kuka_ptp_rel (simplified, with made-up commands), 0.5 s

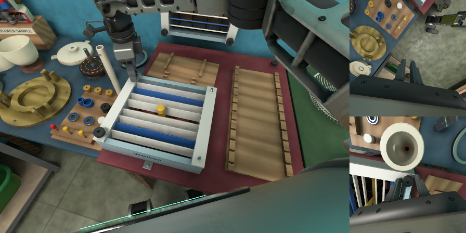R joints 95 -2 -108 56 -75 78 -32, 524 27 87, 0 0 -100, 100 -6 0, 37. L joints 112 77 -84 114 -73 113 -49, 340 349 277, 0 0 -100, -100 0 0, 13. Torso joints 360. Base. Head -13 57. Camera 108 -16 439, 52 -12 -84, -23 -97 0

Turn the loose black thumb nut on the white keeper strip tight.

R: PTP_REL {A1 -1.18, A2 0.20, A3 2.41, A4 -0.12, A5 -2.51, A6 1.44, A7 -40.05}
R: GRIP(0.4)
L: PTP_REL {A1 0.02, A2 0.05, A3 0.02, A4 0.05, A5 0.02, A6 0.01, A7 0.01}
